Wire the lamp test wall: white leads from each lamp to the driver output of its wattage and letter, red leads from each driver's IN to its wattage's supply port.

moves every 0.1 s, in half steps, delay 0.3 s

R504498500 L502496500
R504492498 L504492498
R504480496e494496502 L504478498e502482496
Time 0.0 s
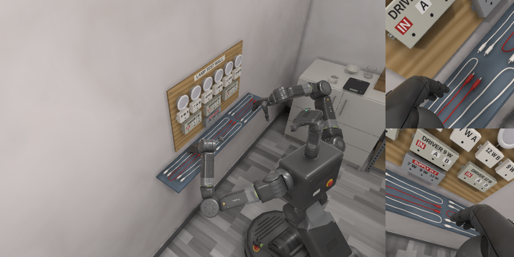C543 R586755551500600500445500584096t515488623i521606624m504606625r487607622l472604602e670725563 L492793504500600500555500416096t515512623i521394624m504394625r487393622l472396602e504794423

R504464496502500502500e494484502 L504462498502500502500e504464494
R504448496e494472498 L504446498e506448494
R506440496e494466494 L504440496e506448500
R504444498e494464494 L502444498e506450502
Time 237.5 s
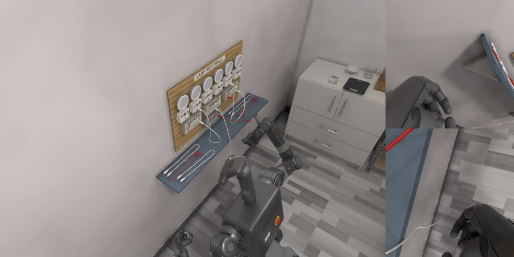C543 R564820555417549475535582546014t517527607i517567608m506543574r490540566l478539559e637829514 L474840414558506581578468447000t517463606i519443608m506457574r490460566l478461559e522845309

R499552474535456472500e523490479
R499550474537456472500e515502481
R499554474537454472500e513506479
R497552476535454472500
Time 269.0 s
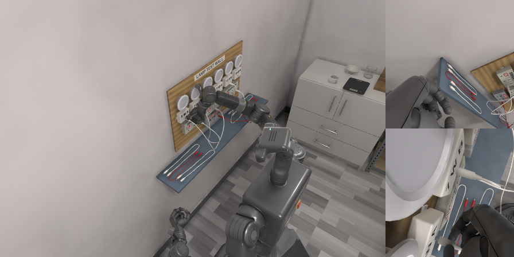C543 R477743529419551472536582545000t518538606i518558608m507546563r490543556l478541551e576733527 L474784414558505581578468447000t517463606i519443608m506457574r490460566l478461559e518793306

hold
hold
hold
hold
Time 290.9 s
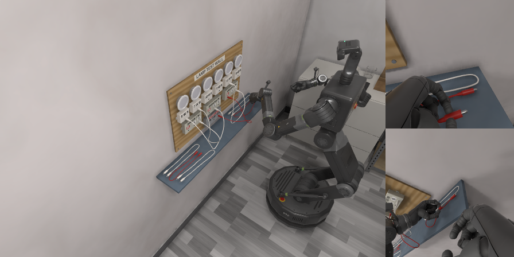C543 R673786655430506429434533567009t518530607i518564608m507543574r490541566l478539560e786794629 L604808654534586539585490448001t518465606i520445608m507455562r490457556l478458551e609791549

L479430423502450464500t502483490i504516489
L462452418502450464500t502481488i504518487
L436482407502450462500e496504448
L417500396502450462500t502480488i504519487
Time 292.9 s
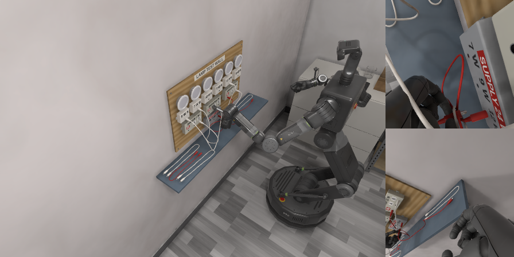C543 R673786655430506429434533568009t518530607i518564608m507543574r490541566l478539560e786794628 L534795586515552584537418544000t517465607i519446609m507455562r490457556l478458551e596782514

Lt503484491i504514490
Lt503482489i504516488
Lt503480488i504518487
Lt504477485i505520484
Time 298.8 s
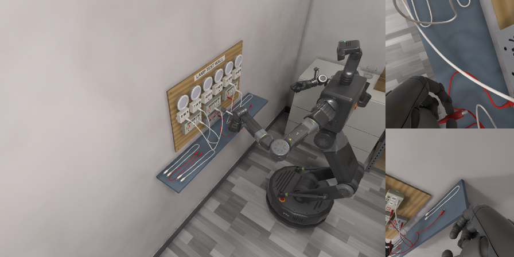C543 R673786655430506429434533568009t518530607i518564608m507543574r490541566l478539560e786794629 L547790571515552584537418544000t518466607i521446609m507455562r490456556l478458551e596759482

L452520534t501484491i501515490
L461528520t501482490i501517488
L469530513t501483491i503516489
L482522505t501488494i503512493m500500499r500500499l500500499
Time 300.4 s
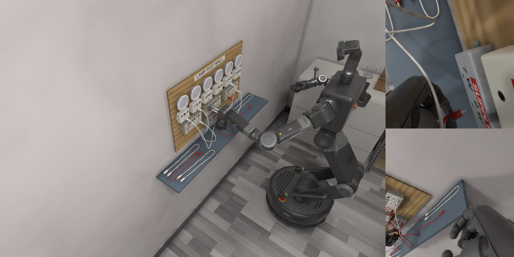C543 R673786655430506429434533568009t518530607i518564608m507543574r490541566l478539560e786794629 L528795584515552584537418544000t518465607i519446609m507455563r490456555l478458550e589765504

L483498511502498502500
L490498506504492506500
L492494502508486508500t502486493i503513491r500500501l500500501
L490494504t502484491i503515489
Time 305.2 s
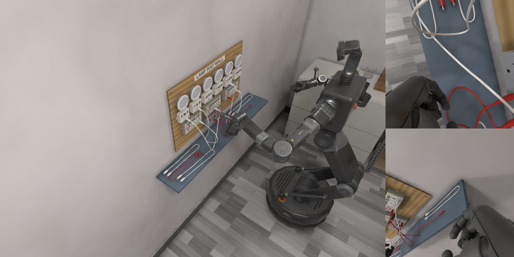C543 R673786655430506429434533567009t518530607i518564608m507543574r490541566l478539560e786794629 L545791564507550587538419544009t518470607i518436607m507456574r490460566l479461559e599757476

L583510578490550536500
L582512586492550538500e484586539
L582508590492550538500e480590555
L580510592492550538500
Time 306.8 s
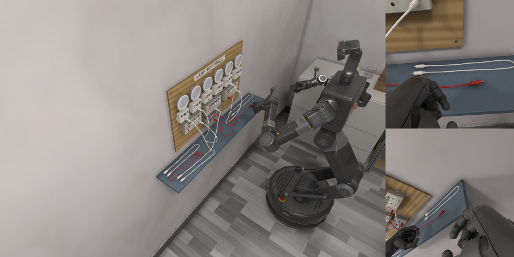C543 R673786655430506429434533568009t518530607i518564608m507543574r490541566l478539560e786794628 L603803623527588540590493457009t518470607i518436607m507456574r490460566l479461559e595781516

L425528569502500500500
L446520542
L469508517
hold
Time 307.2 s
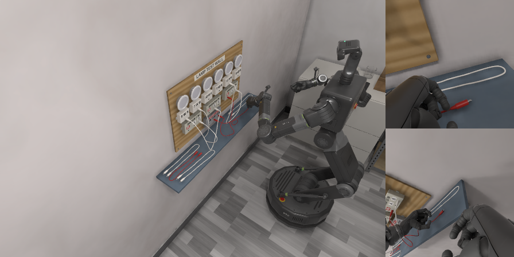C543 R673786655430506429434533568009t518530607i518564608m507543574r490541566l478539560e786794628 L594809642523591535584500446009t518470607i518436607m507456574r490460566l479461559e595780533

L496498496
hold
hold
hold
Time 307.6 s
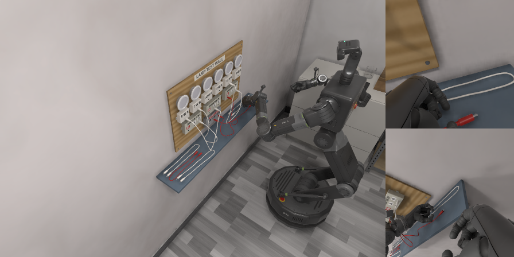C543 R673786655430506429434533567009t518530607i518564608m507543574r490541566l478539560e786794628 L589811646523591536584500446009t518470607i518436607m507456574r490460566l479461559e595780537

L498500498
L496500496
hold
L498500498
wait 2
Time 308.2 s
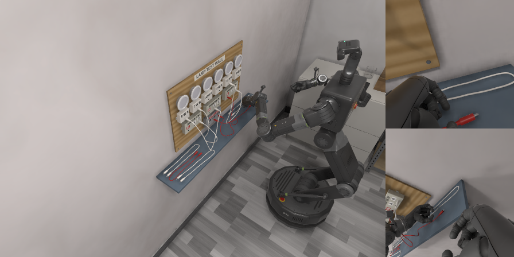C543 R673786655430506429434533567009t518530607i518564608m507543574r490541566l478539560e786794628 L589811646523591536584500446009t518470607i518436607m507456574r490460566l479461559e595780537

L508510510
L515522521
L519532525
L513532521498498500500
L506530510
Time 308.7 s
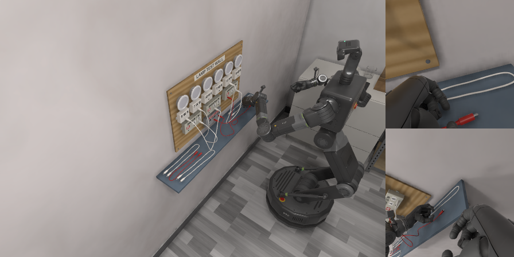C543 R673786655430506429434533567009t518530607i518564608m507543574r490541566l478539560e786794628 L590812647523590536584500446009t518470607i518436607m507456574r490460566l479461559e596780537

L502526504
L500518498
hold
hold
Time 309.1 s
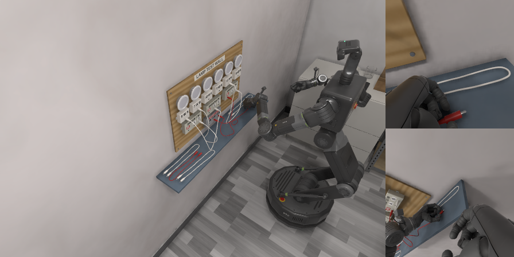C543 R673786655430506429434533567009t518530607i518564608m507543574r490541566l478539560e786794628 L592819651523591535585499447009t518470607i518436607m507456574r490460566l479461559e599783541

L498504498500500500500
Li500500501
Lt499496500i500504500
hold
Li500505500
Li501504500
Lt500498500i501504500
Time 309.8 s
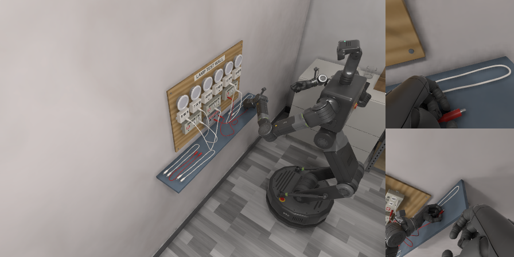C543 R673786655430506429434533567009t518530607i518564608m507543574r490541566l478539560e786794628 L592819651523591536585500447007t518469606i518437608m507456574r490460566l479461559e599784541

Li501504500
Lt500499499i500503499m500500499
Lt501491494i502509494m500500497r500500498l500499498
Lt502483490i503515490r500500497l501500497
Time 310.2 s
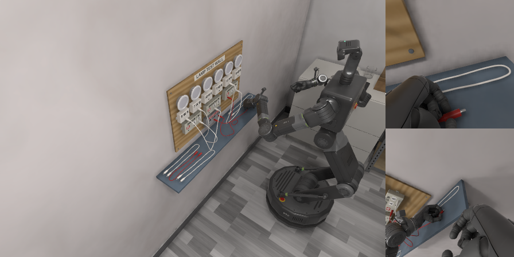C543 R673786655430506429434533567009t518530607i518564608m507543574r490541566l478539560e786794628 L593819651523591536585500447002t518466606i519441608m507456574r490460566l479461559e599784541

Lt502482490i503516490m500500497l501500497
Lt502481490i503517489m500500497r500500497l501499497
Li504518489m500500497r500500497l501500498
L498504498m500500497r500500497l500500498
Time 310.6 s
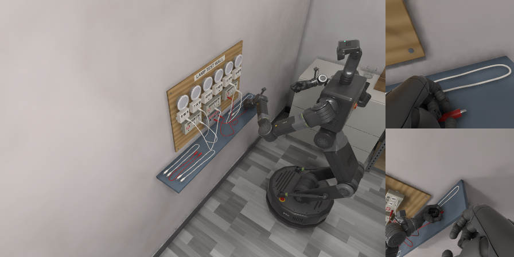C543 R673786655430506429434533567009t518530607i518564608m507543574r490541566l478539560e786794628 L592820651523591536585500447000t518464605i520443607m507456572r490460564l479461558e599784541

Lt502482489m500500497r500500497l500500498
L498490498
L498464498m500500497r500499497l500499498e486482501
L498452498t502483490i504516489m500500497l500499498
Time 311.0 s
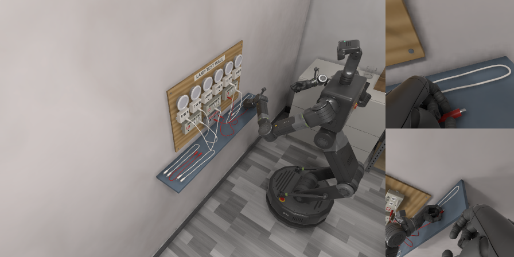C543 R673786655430506429434533567009t518530607i518564608m507543574r490541566l478539560e786794628 L592819651522591536585500447000t518464605i519444607m507456569r490460561l479460555e599784541

L498466498t502487493i503512492m500500497
L500490498t501492496i502508495m500499497r499499498l500499498
Ll500499499
Lm500499499r499499499
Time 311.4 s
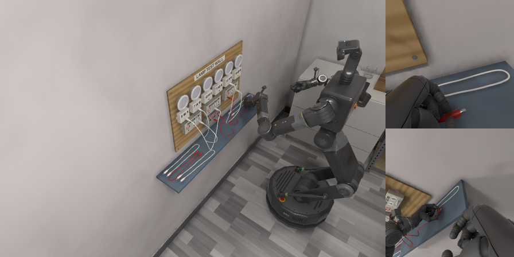C543 R673786655430506429434533567009t518530607i518564608m507543574r490541566l478539560e786794628 L592814650522591536585500447000t518464606i519444608m507456565r491459557l479460552e597781541

Lr500498500
hold
L511496488
L529490471500498498500
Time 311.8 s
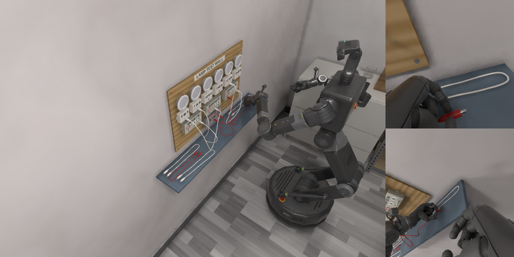C543 R673786655430506429434533567009t518530607i518564608m507543574r490541566l478539560e786794629 L592813650523591535585500447000t518464606i520444608m507455562r490458556l478458551e597781541

L555484444500496496500
L580476417500492494500e503518442
L581470391502488492500t501490495i501510494m500500501e501516424
L560466371503482486500t501488493i501512492e498508404
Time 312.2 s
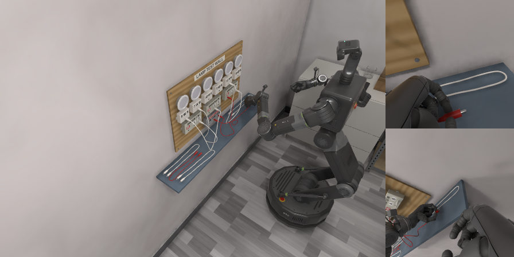C543 R673786655430506429434533567009t518530607i518564608m507543574r490541566l478539560e786794629 L595813648523591536585500447000t518464606i520444608m507455562r490457556l478458551e597782540

L514466362503474478500t502486492i502514491e495494384
L468468362503468472500t502484490i502516489e494474368
L434470367503464470500t503482489i501517488e494452358
L418472370503464470500t503481488i502518487e498434354
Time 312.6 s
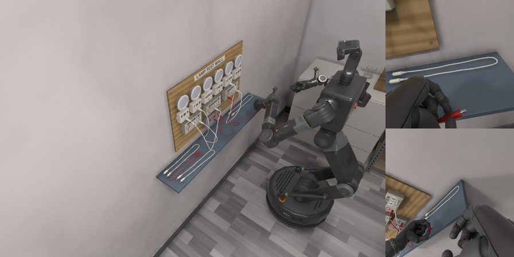C543 R673786655430506429434533567009t518530607i518564608m507543574r490541566l478539560e786794629 L609807630524589539589496454000t518464606i520444608m507455563r490457556l478458551e598785526

L412470372503464470500e504416356
L409466378503464470500i504517488e512398362
L409458386503460468500t503485491i503514490m500500499
L409450394504456464500t502490494i502510494r500499499l500499499
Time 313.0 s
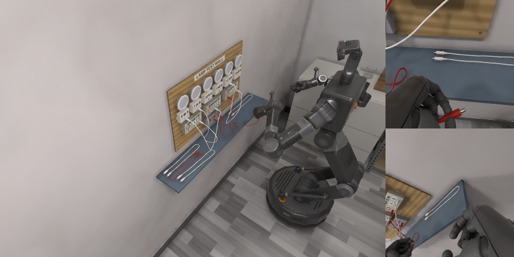C543 R673786655430506429434533567009t518530607i518564608m507543574r490541566l478539560e786794628 L600801604530582548595480475000t518464606i519444607m507455563r490457556l478458551e597777499

L410444404506452462500t502492496i502508496
L410434414506450460500r500500499
L409430420506450460500i499508495l500500501
L407428422506450460500
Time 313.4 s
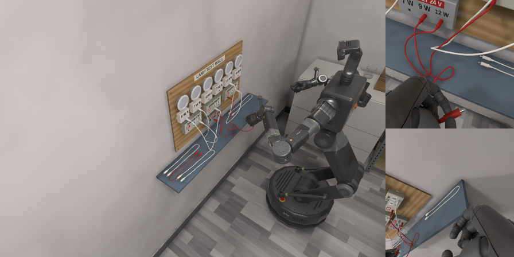C543 R673786655430506429434533568009t518530607i518564608m507543574r490541566l478539560e786794628 L583793582533574558592461499000t518464606i519444607m507455562r490457556l478458550e600757475

L409430426506450460500
L409430430506450460500m500500501r499500501
L402438452506456464500t502490494i502510494l501501500
L395454485503464470500t502488493i502512493
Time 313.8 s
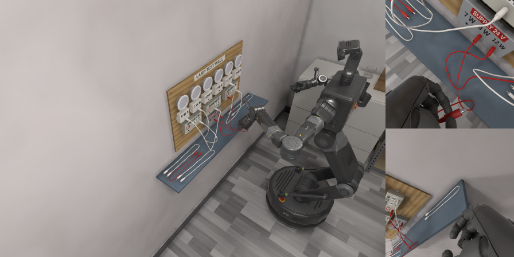C543 R673786655430506429434533568009t518530607i518564608m507543574r490541566l478539560e786794628 L568782567529564571577440522000t518464606i519444608m507455562r490456555l478457550e604738466

L387474525503472478500t502485491i502514490e425604615
L385494565501482484500t502483489i501516488e420570643
L396506581498488492500t503481488i503518487
L420516579498494496500i504517488
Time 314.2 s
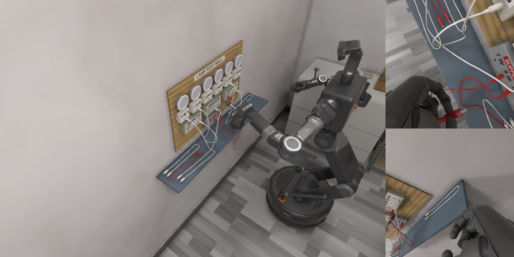C543 R673786654430506429434533568009t518530607i518564608m507543574r490541566l478539560e786794628 L547767555519554582547422540000t519464606i521444608m507455563r489457556l478458551e601744470

L439520561t502482489
L452526546
L464522534
L481514521
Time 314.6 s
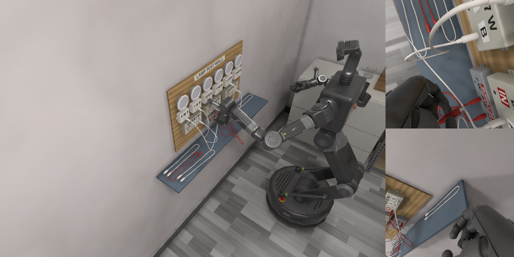C543 R673786655430506429434533568009t518530607i518564608m507543574r490541566l478539560e786794629 L527768567516552584536418544000t519464605i519444607m507455563r489457556l478458551e587753495

Lt502483490i504516489
Lt501487493i503513492m500500499r500500499l500499500
Lt501492496i502509495l500499499
Lt501493497i502508496
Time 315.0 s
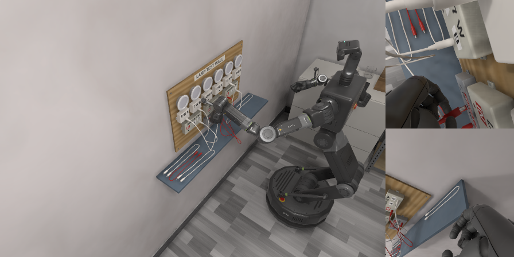C543 R673786655430506429434533568009t518530607i518564608m507543574r490541566l478539560e786794629 L519772574516552584536418544000t519464605i519444607m507455563r489457556l478458551e584753506

Li502508495
L500498502t500492496l501501501
L502498504
hold
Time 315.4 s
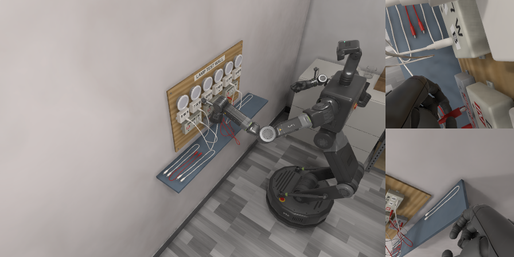C543 R673786655430506429434533568009t518530607i518564608m507543574r490541566l478539560e786794629 L519772574515552584537418544000t519464606i519444608m507455562r490457555l478457550e584754506

hold
hold
hold
hold
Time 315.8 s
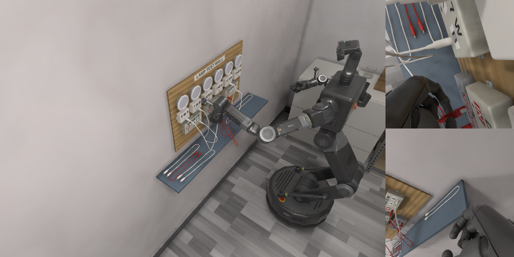C543 R673786655430506429434533568009t518530607i518564608m507543574r490541566l478539560e786794629 L519772574515552584537418544000t518464606i520444608m507455562r490457555l478458551e584754506

hold
L496498506498494498500
L492500510496488496500
L493500512496488496500
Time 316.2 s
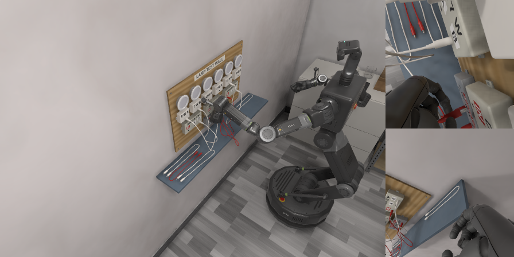C543 R673786655430506429434533568009t518530607i518564608m507543574r490541566l478539560e786794629 L519772574515552584537418544000t518464606i520444608m507455562r490457555l478458551e584754506

hold
L500498502
hold
hold
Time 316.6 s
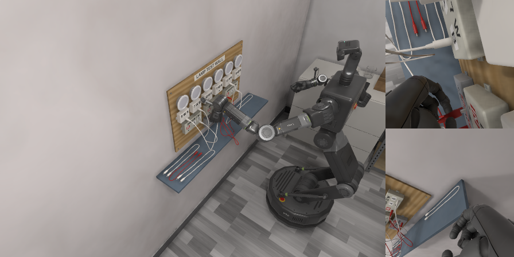C543 R673786655430506429434533568009t518530607i518564608m507543574r490541566l478539560e786794629 L518772575511553584532418548000t518464606i520444608m507455562r490457555l478458551e584753508

hold
L498502504
L494504508
L492502510
L492500510
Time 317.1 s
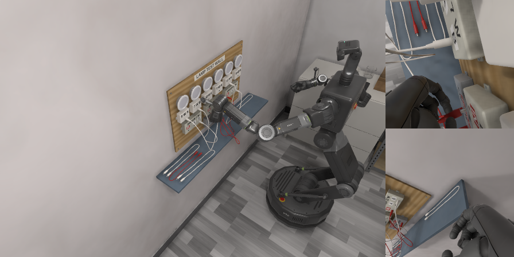C543 R673786655430506429434533568009t518530607i518564608m507543574r490541566l478539560e786794629 L518772575511553584532418548000t518464606i520444608m507455562r490457555l478458551e584753508

hold
Lt503491495i501509494m500500501
Lt503489494i501511493
Lt503487493i501513492
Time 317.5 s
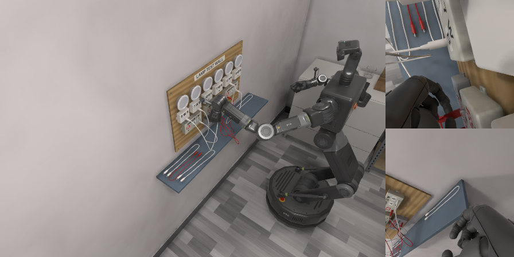C543 R673786655430506429434533568009t518530607i518564608m507543574r490541566l478539560e786794629 L517773576511553584532418548000t518464606i520444608m507455562r490457555l478458551e583753510

Lt503485491i502515490
Lt503483490i501516488
Lt504481488i503517487
Lt504481489i504517488
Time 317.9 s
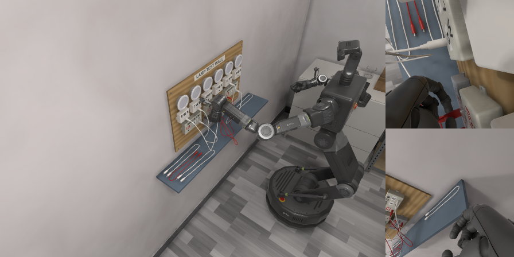C543 R673786655430506429434533568009t518530607i518564608m507543574r490541566l478539560e786794629 L517773577511553584532418548000t518464606i521444608m507455563r490457555l478458551e583753510

hold
hold
hold
hold
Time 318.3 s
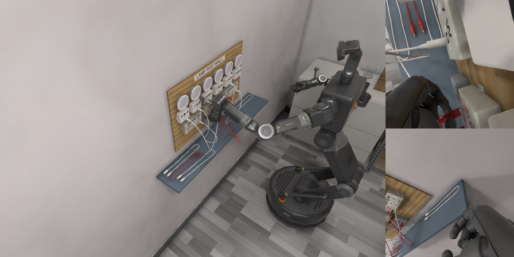C543 R673786655430506429434533568009t518530607i518564608m507543574r490541566l478539560e786794629 L517772577511553584532418548000t518464606i519444607m507455563r490457555l478458551e583753510

hold
hold
hold
hold
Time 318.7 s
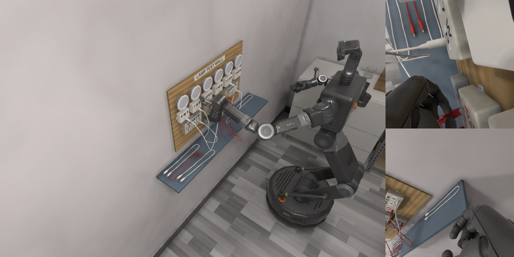C543 R673786655430506429434533568009t518530607i518564608m507543574r490541566l478539560e786794629 L517772577511553584532418548000t518464606i519444607m507455563r490457555l478458551e583753510

hold
hold
L496500498500494500500
L494496496500490502500
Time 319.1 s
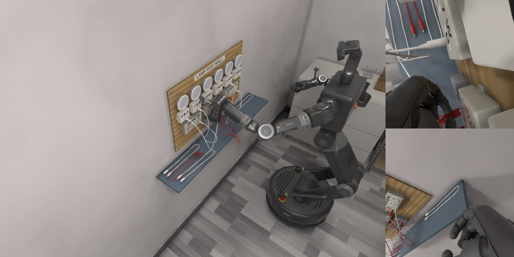C543 R673786655430506429434533568009t518530607i518564608m507543574r490541566l478539560e786794629 L517772577511553584533418548000t518464606i519444607m507455563r490457555l478458551e583753510

L492494494500486502500
L490494494502486502500
hold
hold
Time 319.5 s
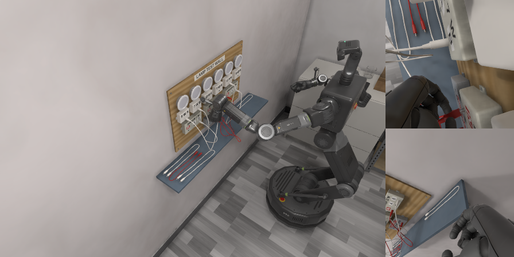C543 R673786655430506429434533568009t518530607i518564608m507543574r490541566l478539560e786794629 L517772577507553584531419549000t518464606i519444607m507455563r490457555l478458551e583753509

L494498498500498500500
hold
hold
hold
